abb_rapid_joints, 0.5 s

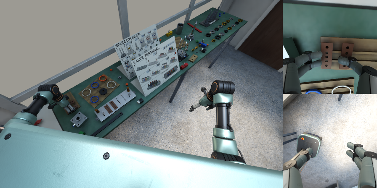R joints 9 12 100 13 -108 71, 459 -300 123, 0 0 -100, 35 -94 0, 88, tips 0 -53 146, 12 52 147, -12 52 147. L joints -5 47 71 49 -72 -143, 363 571 23, 0 1 -100, 63 78 1, 35, tips 0 27 130, 12 -25 131, -12 -26 131. Torso joints 893. Base. Camera 119 13 788, 50 8 -86, 17 -99 0
T_ROB_R: MoveAbsJ [8.8,12.3,99.6,12.8,-108.1,71.4], vmax, fine, tool0;
T_ROB_R: g_MoveTo 88.0;
T_ROB_R: Set_thumb [0.0,-53.4,145.8];
T_ROB_R: Set_index [11.5,51.6,146.7];
T_ROB_R: Set_middle [-11.5,51.7,146.9];
T_ROB_L: MoveAbsJ [-5.2,47.1,71.5,49.1,-72.0,-142.9], vmax, fine, tool0;
T_ROB_L: g_MoveTo 35.5;
T_ROB_L: Set_thumb [0.0,27.1,129.6];
T_ROB_L: Set_index [11.5,-25.2,130.9];
T_ROB_L: Set_middle [-11.5,-25.8,130.9];
Set_torso [892.7];
Set_base [0.0,0.0,0.0];

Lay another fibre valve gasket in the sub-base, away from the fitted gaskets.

T_ROB_R: g_MoveTo 88.2;
T_ROB_R: Set_thumb [0.0,-53.6,145.7];
T_ROB_R: Set_index [11.5,51.4,146.6];
T_ROB_R: Set_middle [-11.5,51.5,146.8];
T_ROB_L: MoveAbsJ [-5.7,46.1,71.0,49.4,-71.8,-143.4], vmax, fine, tool0;
T_ROB_L: g_MoveTo 25.7;
T_ROB_L: Set_thumb [0.0,22.1,129.6];
T_ROB_L: Set_index [11.5,-20.2,130.9];
T_ROB_L: Set_middle [-11.5,-20.9,130.9];
Set_base [0.2,0.0,0.0];
